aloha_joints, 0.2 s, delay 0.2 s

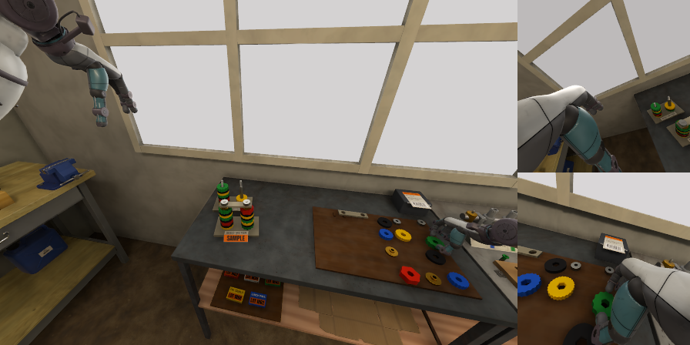R joints 86 72 -94 70 102 -26 12, 748 -653 24, 8 28 -96, 96 -27 0, 29, tips 24 24 135, 25 91 136, 9 54 82. L joints 93 63 -36 102 66 -104 34, 669 461 530, 0 0 -100, -99 -17 0, 119, tips 22 14 152, 30 -130 154, 6 -130 154. Torso joints 523. Base. Camera 172 9 661, 85 9 -52, 10 -99 0
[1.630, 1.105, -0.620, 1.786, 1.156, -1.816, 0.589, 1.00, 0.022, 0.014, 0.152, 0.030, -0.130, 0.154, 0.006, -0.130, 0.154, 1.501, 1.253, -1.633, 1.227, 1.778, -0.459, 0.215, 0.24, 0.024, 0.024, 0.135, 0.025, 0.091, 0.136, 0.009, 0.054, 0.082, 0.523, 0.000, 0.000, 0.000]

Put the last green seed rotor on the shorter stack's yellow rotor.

[1.629, 1.106, -0.620, 1.787, 1.157, -1.816, 0.589, 1.00, 0.022, 0.014, 0.152, 0.030, -0.130, 0.154, 0.006, -0.130, 0.154, 1.522, 1.266, -1.631, 1.253, 1.744, -0.478, 0.251, 0.12, 0.025, 0.036, 0.131, 0.027, 0.079, 0.132, 0.009, 0.056, 0.078, 0.523, 0.000, 0.000, 0.000]
